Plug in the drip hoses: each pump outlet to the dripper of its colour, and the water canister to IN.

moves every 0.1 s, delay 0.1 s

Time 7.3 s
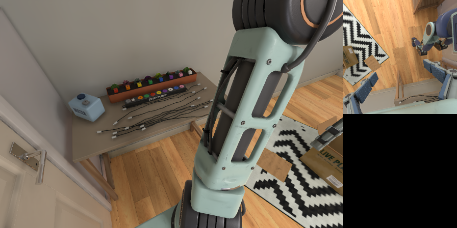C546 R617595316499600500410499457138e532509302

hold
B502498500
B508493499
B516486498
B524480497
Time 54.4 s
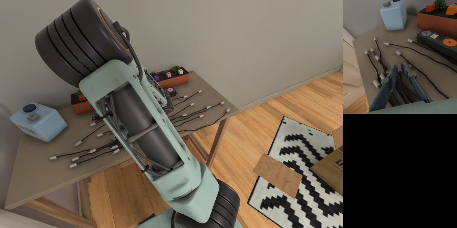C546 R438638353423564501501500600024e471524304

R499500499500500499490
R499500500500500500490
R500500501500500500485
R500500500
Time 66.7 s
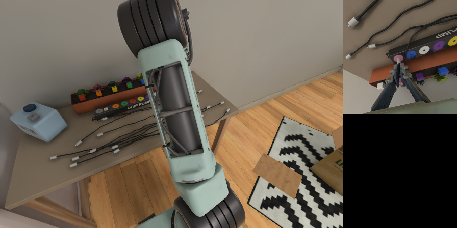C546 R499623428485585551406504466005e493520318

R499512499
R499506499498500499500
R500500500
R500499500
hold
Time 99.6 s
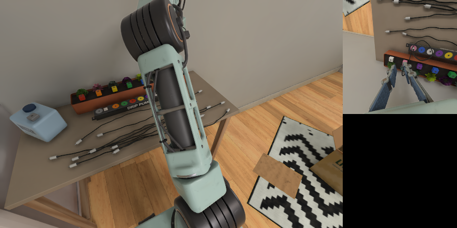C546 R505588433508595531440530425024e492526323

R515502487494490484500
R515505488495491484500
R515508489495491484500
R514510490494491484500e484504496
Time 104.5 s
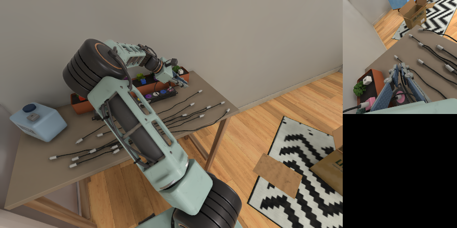C546 R517617418567570526509527404011e464539317

R494471493506511514500
R492472490506510514500
R490473488506510513500
R488477486506511513500
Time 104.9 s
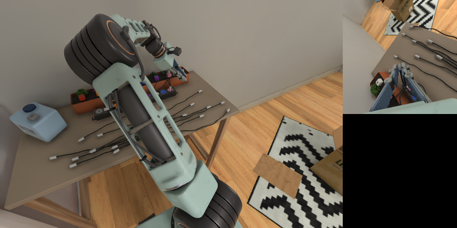C546 R514604415555580523486536408011e472529313

R485480485506511514500
R483485483505510514500e508484481
R482490481505510513500e507485478
R480495480506511513500e509485477
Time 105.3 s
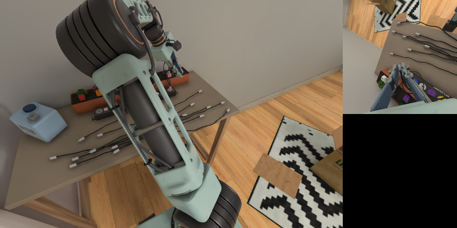C546 R507595409541588523464539415011e476521305

R480499480506511514500e510485477
R479504480506510514500
R479508481505510514500
R479511483505511514500
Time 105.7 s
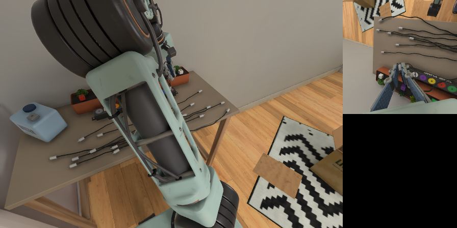C546 R498595400527592527444538426011e481514295

R480514485506510513500
R480517486506510513500
R481519488506510514500
R482522492506510514500
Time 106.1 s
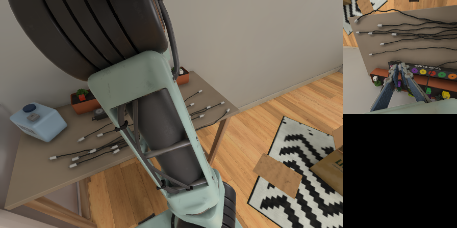C546 R489601393513594532426531440011e486510286

R484523497506510514500
R484524502505510514500
R485524506506510514500
R485522511506510513500
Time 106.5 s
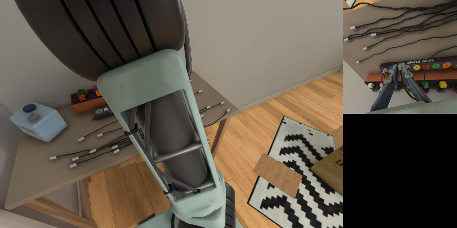C546 R482611392499592540412518456011e489508285

R486520515506510513500
R485518522505509512500
R485514527505507509500
R484510529503503505500e488513523
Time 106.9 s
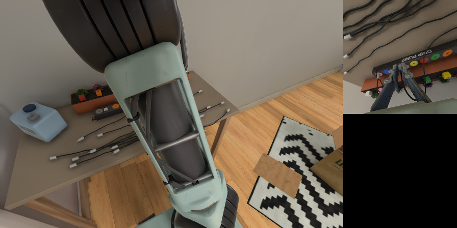C546 R475620398489587549404504471011e488510292

R485505527
R491501516
hold
R500499500
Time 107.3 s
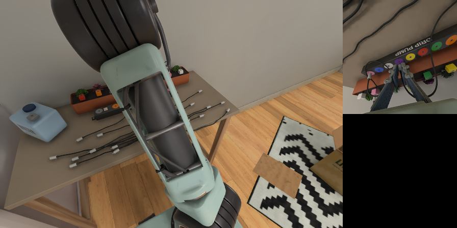C546 R470624409487585551403500474011e483515299

hold
hold
hold
hold
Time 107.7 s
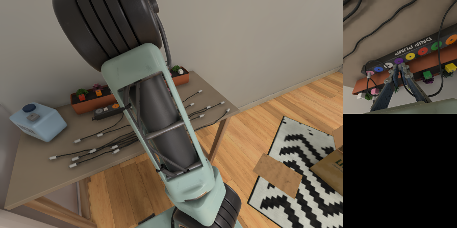C546 R470623409486585551403500474011e483515300

hold
hold
hold
hold
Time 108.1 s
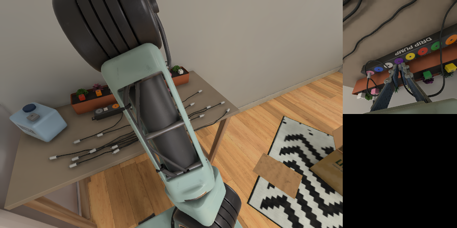C546 R470623409486585551403500474011e483515300

hold
hold
hold
hold
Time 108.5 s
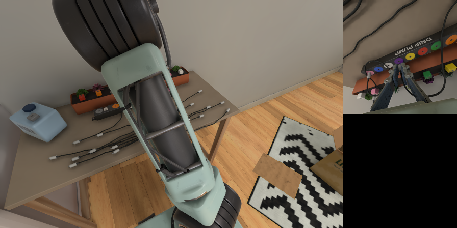C546 R470623409486585551403500474011e483515300

hold
hold
hold
hold
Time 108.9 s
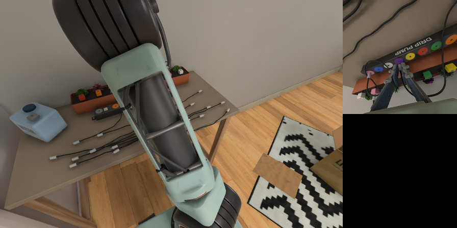C546 R470623409486585551403500474011e483515300

hold
hold
hold
hold
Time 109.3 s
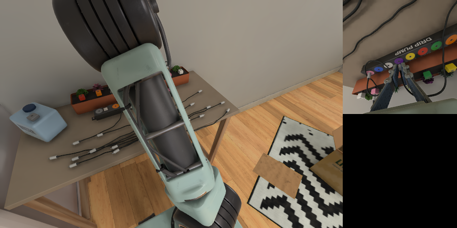C546 R470623409486585551403500474011e483515300

hold
hold
hold
hold
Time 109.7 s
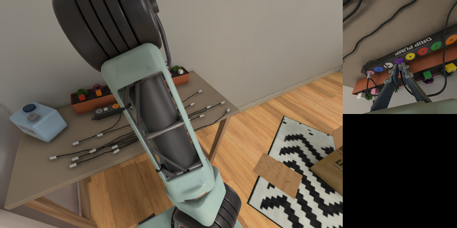C546 R470623409486585551403500474011e483515300

hold
hold
hold
hold
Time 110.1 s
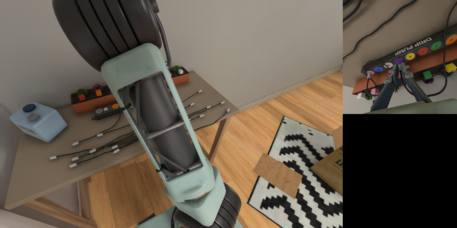C546 R470623409486585551403500474011e483515300

hold
hold
hold
hold
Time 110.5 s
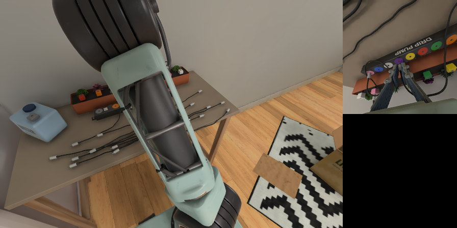C546 R470623409486585551403500474011e483515300

hold
hold
hold
hold
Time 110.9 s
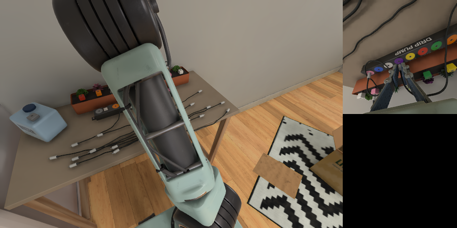C546 R470623409486585551403500474011e483515300

hold
R500504500501500498500
R500507500503500496500
R499506500
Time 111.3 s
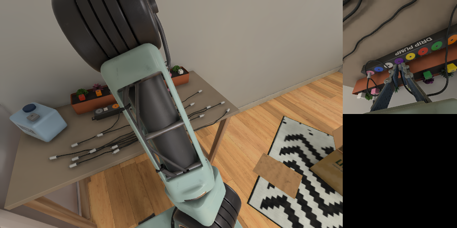C546 R470624409488584552404502474011e481516299

R499504499
R500504500
R500504500
hold
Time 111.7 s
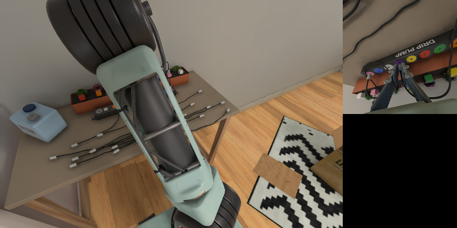C546 R470626409489584554404504474011e481516300

hold
hold
R501502501499496500500
R502503501499492500500
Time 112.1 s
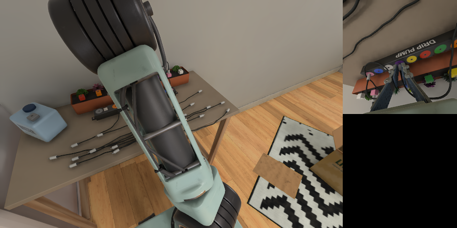C546 R470627409489584554404504474011e481516300

R502504501498489499500
R502506501499487499500
R503508501499485499500
R503509501499484499500
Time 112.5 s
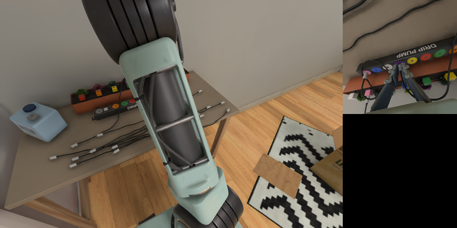C546 R470627410480584550410504457011e492514306

R503509501499483499500
R504508502499481499500
R504508502499481498500
R503508502499484498500
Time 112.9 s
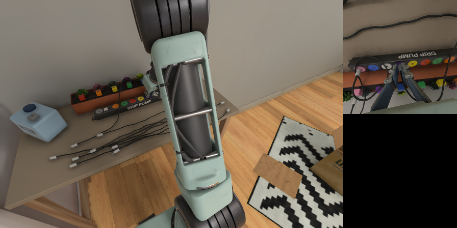C546 R471628410468584544423504437011e500514311

R502508500499497498500
R500507499499510499500
R500507499499510498500
R500507500499504499500
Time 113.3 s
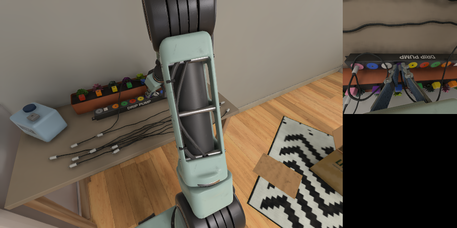C546 R471629410466584542427504432011e501515312

hold
hold
hold
hold
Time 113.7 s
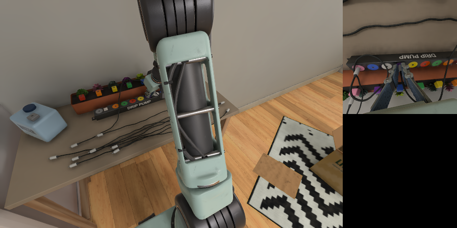C546 R471629410467584543424504435011e500515311

hold
hold
R500502500
R499498500499500500500
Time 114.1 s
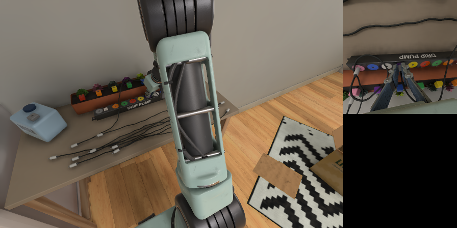C546 R471629410467584543424504435011e500515311

R499497500
hold
hold
R500497500501500500513
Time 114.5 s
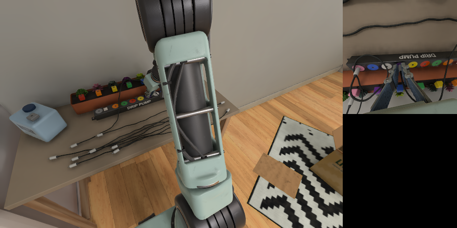C546 R471629410468585542424503435011e500514311

hold
hold
hold
R502495497
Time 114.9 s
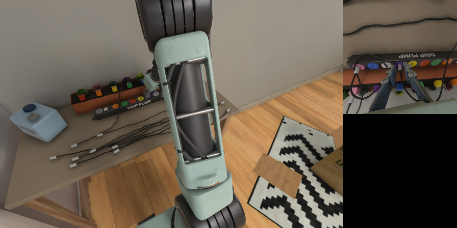C546 R471628410468585543424504435024e500514310

R506484492e501492486
R508475487496503501500
R506472484490508502500
R502473481486511502500
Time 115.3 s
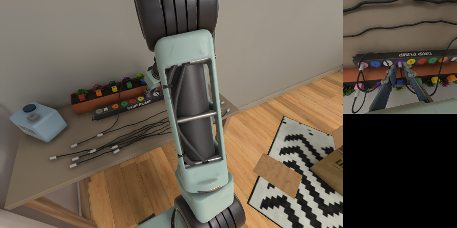C546 R473620406468586540422500437024e500511303

R497475479485511502500
R491479477484511502500
R485484476484512502500
R481489477485512502500
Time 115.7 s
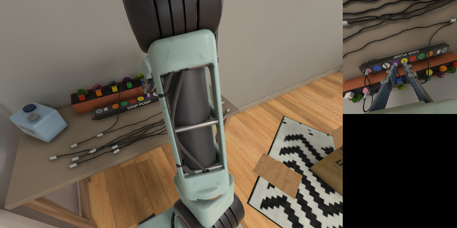C546 R472610398470591528414487451024e499509298

R478492477485511502500
R476495478485511503500
R474497479485511503500
R474498479485511503500
